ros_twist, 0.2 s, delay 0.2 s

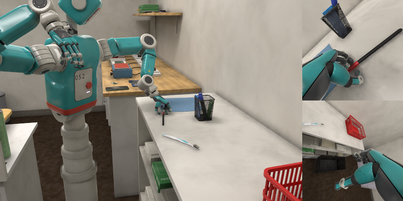R 289 -212 289, 0 0 -100, 100 0 0, 63, tips 10 -8 81, 14 69 82, 3 70 83, -8 70 80, -19 69 68. L 313 229 -1, 18 -29 -94, -85 -52 0, 13, tips 11 -16 72, 11 -47 72, 4 -29 49, -7 -27 43, -14 -26 39. Camera 847 -656 409, -53 79 -32, 83 56 0

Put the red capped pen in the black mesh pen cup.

right_twist: {linear: {x: 0.000, y: 0.000, z: 0.000}, angular: {x: 0.00, y: 0.00, z: 0.00}}
right_gripper: {position: 0.063}
right_thumb: {thumb_x: 0.000, thumb_y: 0.000, thumb_z: 0.000}
right_index: {index_x: 0.000, index_y: 0.000, index_z: 0.000}
right_middle: {middle_x: 0.000, middle_y: 0.000, middle_z: 0.000}
right_ring: {ring_x: 0.000, ring_y: 0.000, ring_z: 0.000}
right_little: {little_x: 0.000, little_y: 0.000, little_z: 0.000}
left_twist: {linear: {x: 0.000, y: 0.000, z: 0.000}, angular: {x: 0.00, y: 0.00, z: 0.00}}
left_gripper: {position: 0.005}
left_thumb: {thumb_x: 0.000, thumb_y: 0.000, thumb_z: 0.000}
left_index: {index_x: 0.003, index_y: 0.016, index_z: 0.001}
left_middle: {middle_x: 0.000, middle_y: 0.000, middle_z: 0.000}
left_ring: {ring_x: 0.000, ring_y: 0.000, ring_z: 0.000}
left_little: {little_x: 0.000, little_y: 0.000, little_z: 0.000}
